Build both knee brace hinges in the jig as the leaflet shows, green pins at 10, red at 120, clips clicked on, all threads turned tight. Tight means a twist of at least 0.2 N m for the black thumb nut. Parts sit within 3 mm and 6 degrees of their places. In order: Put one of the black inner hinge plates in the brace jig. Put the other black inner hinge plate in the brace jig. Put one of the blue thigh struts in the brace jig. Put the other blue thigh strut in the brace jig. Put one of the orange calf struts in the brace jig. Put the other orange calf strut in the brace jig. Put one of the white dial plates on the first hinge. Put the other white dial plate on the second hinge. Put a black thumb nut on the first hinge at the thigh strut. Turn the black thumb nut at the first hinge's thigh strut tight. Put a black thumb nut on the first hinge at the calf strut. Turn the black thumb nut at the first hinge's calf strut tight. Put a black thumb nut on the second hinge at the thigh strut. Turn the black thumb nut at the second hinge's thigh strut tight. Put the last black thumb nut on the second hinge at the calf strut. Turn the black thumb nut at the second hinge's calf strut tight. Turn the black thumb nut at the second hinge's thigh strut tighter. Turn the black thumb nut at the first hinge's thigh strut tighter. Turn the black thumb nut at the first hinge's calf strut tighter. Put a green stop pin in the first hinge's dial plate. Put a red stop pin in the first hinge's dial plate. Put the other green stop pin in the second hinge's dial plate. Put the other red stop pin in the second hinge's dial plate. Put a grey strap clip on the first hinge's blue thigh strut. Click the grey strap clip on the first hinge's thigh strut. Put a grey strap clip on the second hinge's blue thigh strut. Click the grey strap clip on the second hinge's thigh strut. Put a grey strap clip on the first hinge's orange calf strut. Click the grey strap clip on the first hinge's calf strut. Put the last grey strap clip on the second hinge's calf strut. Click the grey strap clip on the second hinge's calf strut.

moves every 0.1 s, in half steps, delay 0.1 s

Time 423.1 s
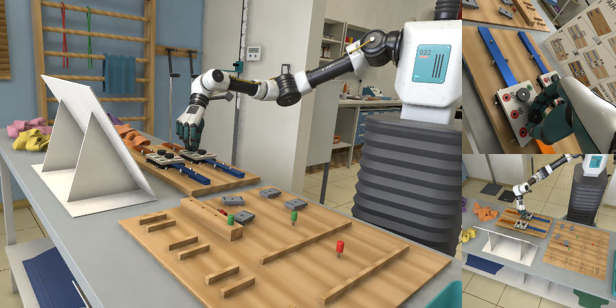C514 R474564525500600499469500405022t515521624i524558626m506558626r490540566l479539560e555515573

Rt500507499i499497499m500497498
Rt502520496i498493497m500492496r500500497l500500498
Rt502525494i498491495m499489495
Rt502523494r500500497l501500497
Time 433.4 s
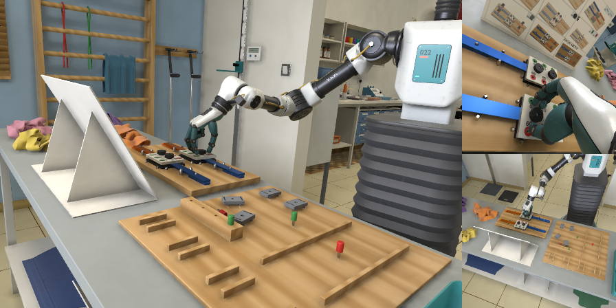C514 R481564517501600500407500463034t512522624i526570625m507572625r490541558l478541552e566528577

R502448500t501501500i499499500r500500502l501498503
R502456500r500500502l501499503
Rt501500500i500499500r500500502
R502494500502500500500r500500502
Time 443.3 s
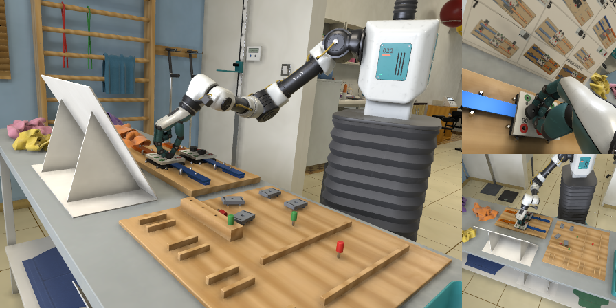C514 R458564500500600501407500464008t510536622i524565625m506552622r490543556l478542551e534530568

R505498493500542500500t508526489i497481494m499492496
R504498491498542500500
hold
R505496493500508498500
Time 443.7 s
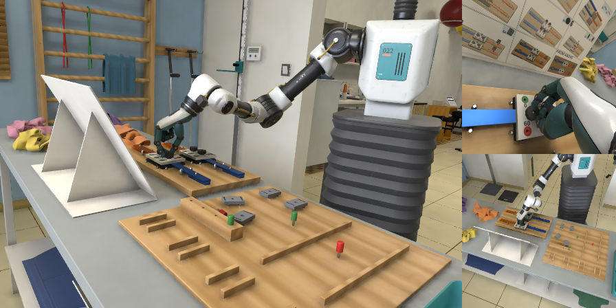C514 R457564500499600500401499486003t505539621i525563625m505551622r490543556l478542551e536534561

hold
hold
R502496500500500500500
hold
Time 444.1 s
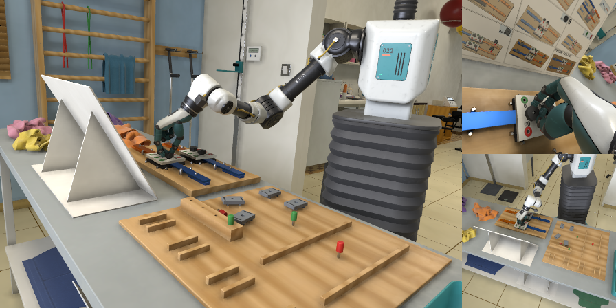C514 R457564500500600500401500488002t505540621i525563625m505551622r490543556l478542551e537535560

hold
Rt511520492i497483494m501493497
hold
R507498493500496500500t511519492i498484494
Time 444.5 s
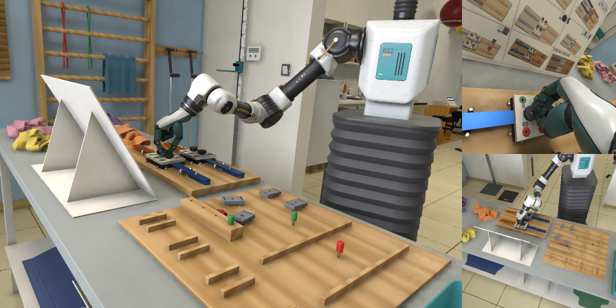C514 R457564500500600500401500489000t507542620i523561625m506552622r490543556l478542551e536534560

R508498490500484498500t509507498i499492497m500502500r500499502l500499501
R508500488500474498500t508488502i500503499m500514502r500498507l501499503
R508500488498472498500t507478503i500509500m501520504r500498506l501498508
R508500490498478498500t508477503i500509500m499519503r500499507
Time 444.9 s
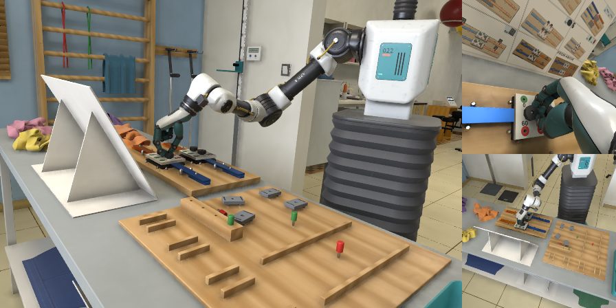C514 R457564500500600501403500476015t507534621i524565625m507563624r490541561l479540555e535533563

Rt511482502m499510501r500499505l500499504
R502498500500484500500t505493501i500502500m499503500r500500502l500500502
R500498502500452500500t501501501r500500501
R500498502500418500500t498504501
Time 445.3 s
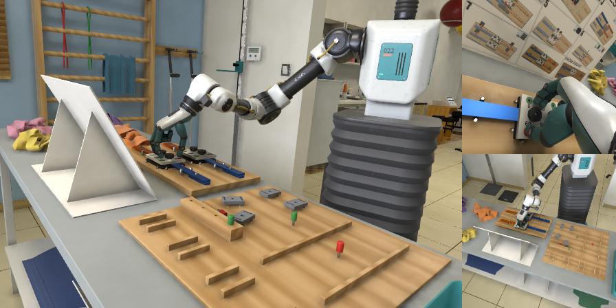C514 R458564498500600500406500466039t517518624i524571625m506572625r490540565l479539559e535532565

R502496502500408500500t498504500
R502494502500408500500t499503500m500499500
R504494501500412500500
R502494500498414500500
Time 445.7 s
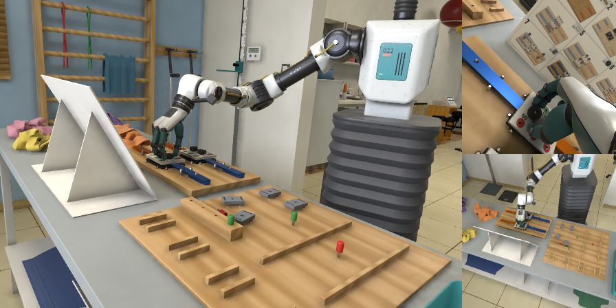C514 R458564499500600501443501418034t515522624i524571625m506572625r490540566l479539560e529521575

R502496500498418500500
R502496500498418498500
R502496500500420498500
R506496497500446500500
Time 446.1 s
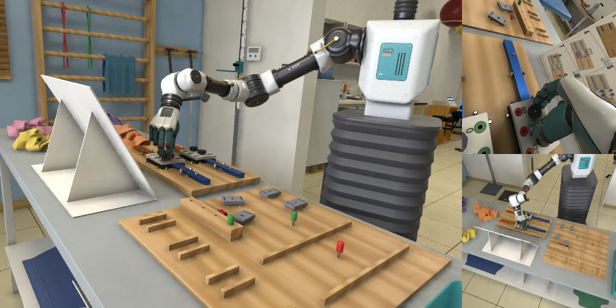C514 R458564499500600500496500400033t515523624i524571625m506571625r490540566l479539560e524517569

R508496497500478500500
hold
R503494504
hold
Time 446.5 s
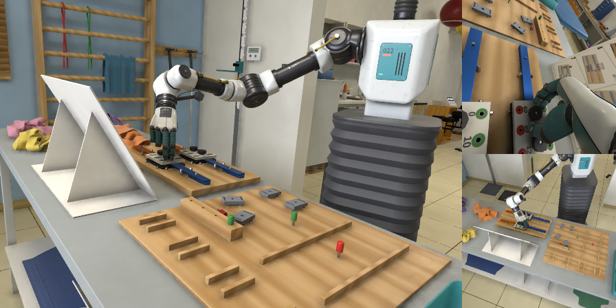C514 R458564499500600500512500401033t515523624i524571625m506571625r490540566l479539560e522517561

hold
hold
Rt500504500i500495500m500495500
hold
Rt500504500i500495500m500495500
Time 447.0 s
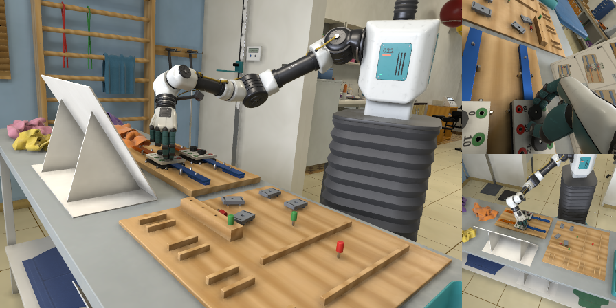C514 R458564499500600501512501401027t515526624i524568625m506567625r490540566l479539560e522517561

Rt500504500i500495500m500495500
Rt500504500i500499500m500495500
Rt500504500m500500499
Rt500505499i499495499m500497499
Rt501517495i498489497m500491496r500500498l500500498
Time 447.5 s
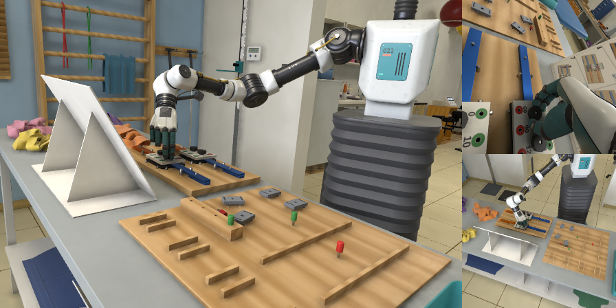C514 R458564499500600501512501401022t515529625i524566626m506565626r490540566l479539560e522517561

Rt502527490i498484495m499485494r500500497
Rt502526490r500500497l501500497
R502496502500512500500t501519493i498489497m500489496r500500497
R502496502500532502500t501521492i498488496r500500497l501501498
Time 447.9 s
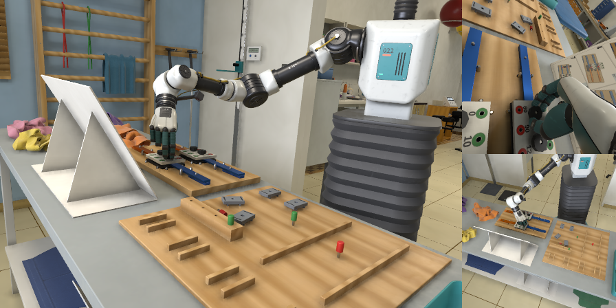C514 R458564499500600501511501401018t516531624i524564625m505563625r490540563l479539557e522517561

R503496504500550502500t501519493i498489496m500490496r500500497l501500498
R503496504500556502500t503521492i498489496m499489495r500500497l500500498
R502496502500558500500t505524491i497488496m499487494l500500498
R502496500500558500500t507526490i497486495m500486493r500501497l500500498
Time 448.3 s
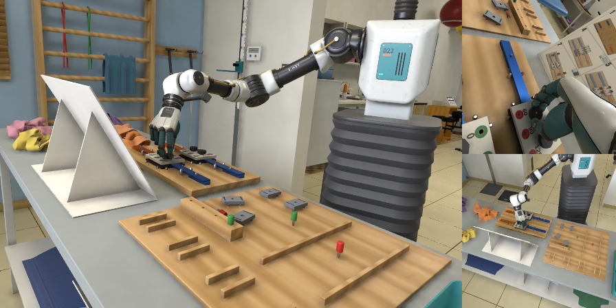C514 R458564499500600501479501402017t511532623i525563625m506563625r490540559l479540554e524517570

R500494500498558502500t509527489i496485495m500485493l500501498
R500494500500558502500t512527489i496487495l500501498
R500494502500550502500t514527489r499501499
R502494502500538500500
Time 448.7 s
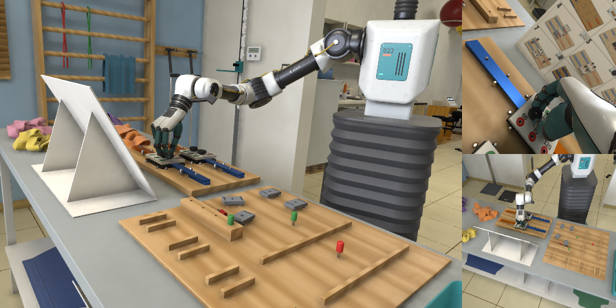C514 R458564499500600500444500417015t508532623i524562625m507562625r490541557l478541552e527519576

R502494502500526500500t516527489i497486495r500502499l500501499
R502494502500520500500
R504494501500520502500t518527489
R504494501502520502500
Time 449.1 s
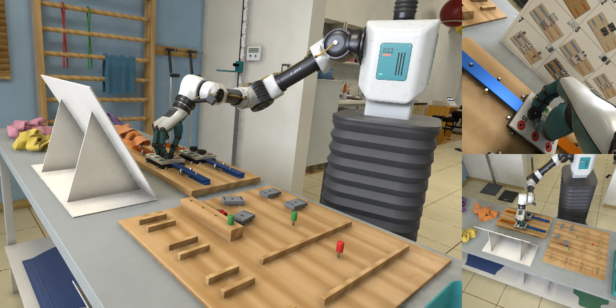C514 R458564499500600500430500428014t508533623i524563625m507560624r490543556l478542551e529522576

R504494499502520500500t518526489i497483494m499490496
R504494499500520500500
R509494494498520500500i497481493m499497499
R509494494500520500500
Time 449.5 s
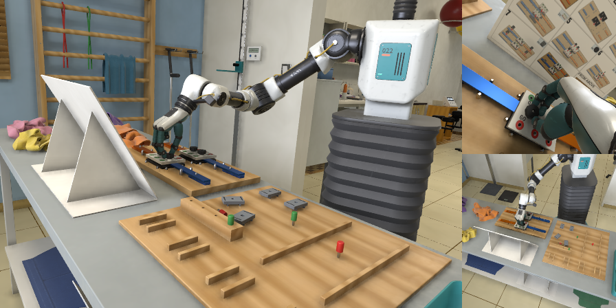C514 R457565500500600501421500439009t512535622i524564626m506553621r490543556l478542551e531524574

R509494492500520500500i496479492m500501501
R508494490500518500500
R507494493500526500500
R507494493500540498500t517524489
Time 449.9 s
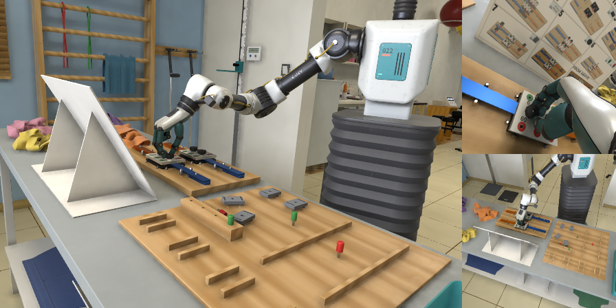C514 R457564500499600501414500450008t511536622i523564626m505553622r490543556l478542551e532527572

R508494490498552498500
R508494490498556500500t517522490i498481492m500496497
R506494491500546500500t508524490i498480494m500492497
R508496486500524500500
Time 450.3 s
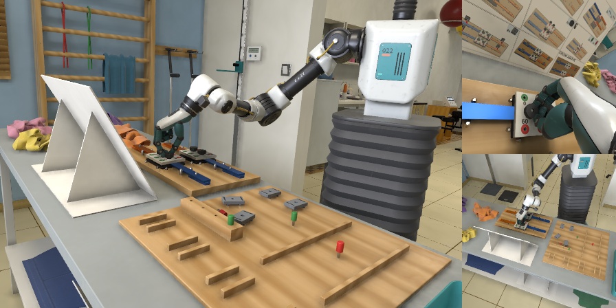C514 R457564501500600501401500485002t510540621i524563625m506551621r490543556l478542551e537534562

hold
Rt509521491i496480493m499494497
hold
R502496500500500500500
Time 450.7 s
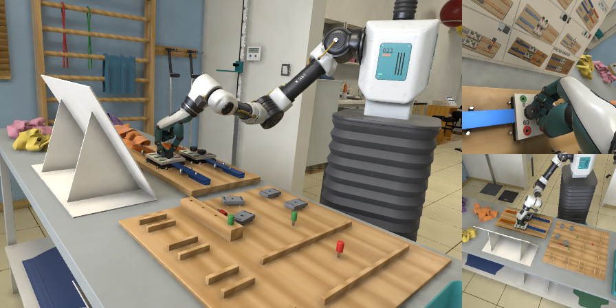C514 R457564500499600501401499489000t508543620i523562626m505550621r490543556l478542551e537535560

hold
hold
Rt509520491i498481493m500492496
R502496500500500500500
Rt509521491
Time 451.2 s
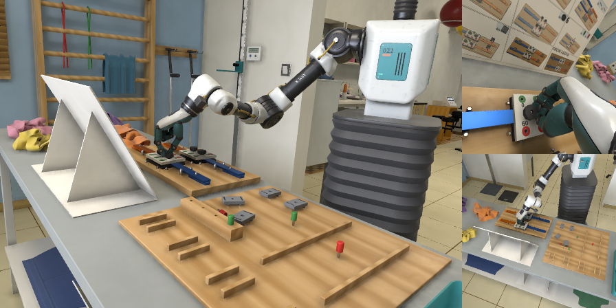C514 R457564501499600502401499489000t509543621i523560626m504552622r490543556l478542551e537535560

hold
Ri497481493
R502496502500500500500t509521490
Rt509521489m500492496
Rt509521489
hold
